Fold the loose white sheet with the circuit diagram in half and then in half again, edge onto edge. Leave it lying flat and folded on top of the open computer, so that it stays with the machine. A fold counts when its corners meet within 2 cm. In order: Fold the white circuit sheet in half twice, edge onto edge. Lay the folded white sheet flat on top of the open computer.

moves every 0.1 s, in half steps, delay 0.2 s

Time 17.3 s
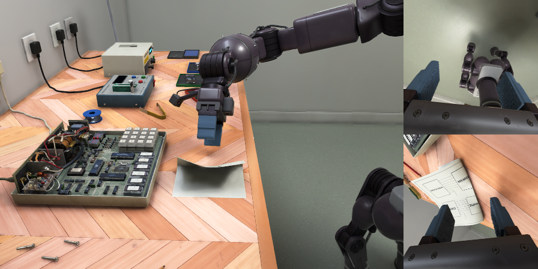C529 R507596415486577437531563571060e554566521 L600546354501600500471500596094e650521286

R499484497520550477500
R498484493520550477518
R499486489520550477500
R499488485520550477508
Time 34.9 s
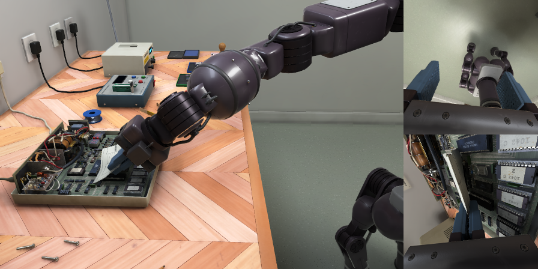C529 R458598392424564504564577496002e556553448 L600546354501600500471500596094e650521286

R494490500500500500540
R489486503500500500540
R485482501500500500540e517490466
R488478498500500500527e519488462
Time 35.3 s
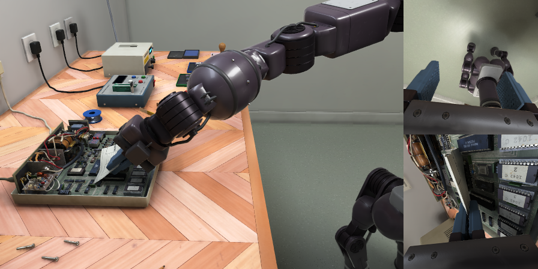C529 R457597392424565504564576496012e557552445 L600546354501600500471500596094e650521286

R497482497e491488510
R513492498e468490553
R528502503e461490576
R544502500
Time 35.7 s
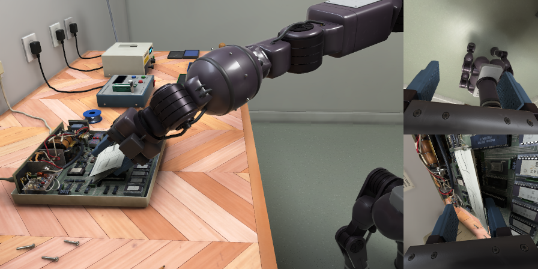C529 R456593391424564504564576496046e556550446 L600546354500600500471500596094e650521286

R556500497
R562502497500500500500
R562500497501500498500
R562490497501500492500
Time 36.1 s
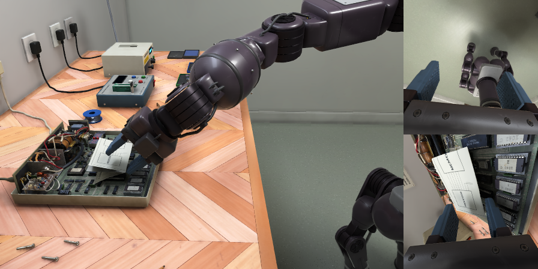C529 R465593391423564504564577496046e550548459 L600546354501600500471500596094e650521286

R564478496499500485522
R569464495498500480500
R569454495500500481540
R563442495500500481500
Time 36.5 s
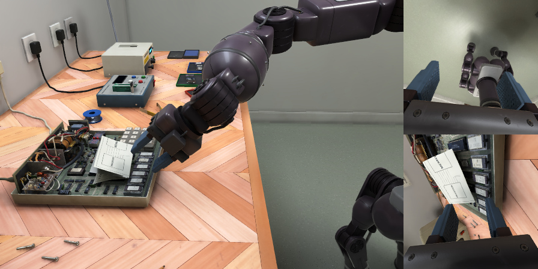C529 R478590390428569504569572496046e547544467 L600546354500600500471500596094e650521286

R554440496499500483532
R539448498498502487500
R527462496499500491500
R513480498
